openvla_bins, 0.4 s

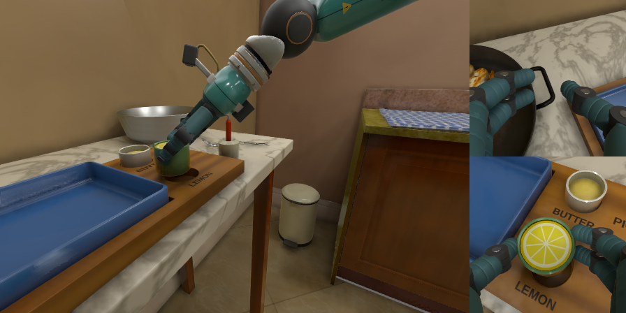R -97 -18 330, -72 65 24, 0 -34 94, 49, tips 0 -35 145, 12 31 146, -12 31 146. L -416 -46 -3, -48 40 78, 78 -23 59, 25, tips 0 22 146, 12 -21 147, -12 -21 147. Base. Head -46 20. Camera 1074, 0 -94 -34

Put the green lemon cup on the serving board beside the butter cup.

135 136 133 128 128 128 69 128 128 128 128 128 128 128 128 128 128 128 128 128 128 128 52 128 128 128 128 128 128 128 128 128 128 128 128 128 128
